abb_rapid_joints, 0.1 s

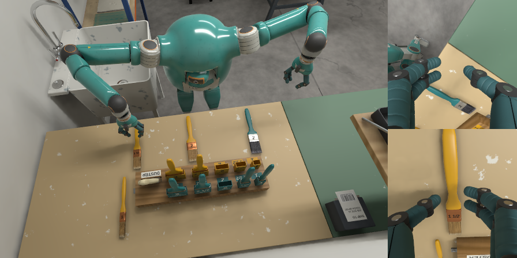R joints 115 110 -95 131 96 -74 -46, 381 -367 68, 6 -1 -100, 0 100 -1, 34, tips 0 -26 145, 12 25 146, -12 25 146. L joints 132 132 -87 133 112 -102 -119, 278 425 178, -1 0 -100, 85 52 -1, 33, tips 0 26 145, 12 -25 147, -12 -25 147. Torso joints 398. Base. Camera 906 -91 1010, -48 2 -88, 12 99 -5
T_ROB_R: MoveAbsJ [114.8,110.4,-94.5,130.7,96.3,-74.2,-46.0], vmax, fine, tool0;
T_ROB_R: g_MoveTo 34.2;
T_ROB_R: Set_thumb [0.0,-26.1,145.0];
T_ROB_R: Set_index [11.5,24.9,146.1];
T_ROB_R: Set_middle [-11.5,25.4,146.2];
T_ROB_L: MoveAbsJ [131.5,132.2,-87.4,132.9,112.0,-102.0,-118.8], vmax, fine, tool0;
T_ROB_L: g_MoveTo 33.3;
T_ROB_L: Set_thumb [0.0,25.5,145.2];
T_ROB_L: Set_index [11.5,-24.9,146.9];
T_ROB_L: Set_middle [-11.5,-24.8,146.5];
Set_torso [397.8];
Set_base [0.0,0.0,0.0];

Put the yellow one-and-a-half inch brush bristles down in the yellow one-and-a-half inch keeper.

T_ROB_R: MoveAbsJ [112.0,109.4,-96.0,130.9,93.4,-70.6,-45.5], vmax, fine, tool0;
T_ROB_R: Set_thumb [0.0,-25.4,145.1];
T_ROB_R: Set_index [11.5,25.0,146.1];
T_ROB_R: Set_middle [-11.5,24.7,146.1];
T_ROB_L: g_MoveTo 33.0;
T_ROB_L: Set_thumb [0.0,25.8,145.2];
T_ROB_L: Set_index [11.5,-24.8,147.0];
T_ROB_L: Set_middle [-11.5,-24.9,146.4];
Set_base [0.2,0.0,0.0];
